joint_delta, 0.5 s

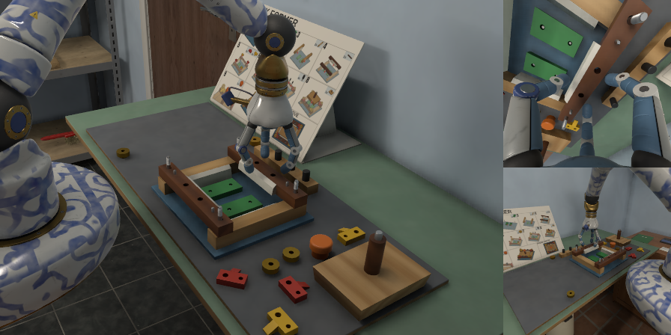R joints -36 47 -52 102 44 55 -35, 528 -11 89, -1 0 -100, 100 0 -1, 62, tips 0 -39 147, 34 20 147, -33 19 147. Torso joints 580. Base. Camera 1 -744 609, 48 71 -51, 84 -54 3

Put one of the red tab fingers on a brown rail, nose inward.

R574434459562463499387499t500499500i501501500m500500500
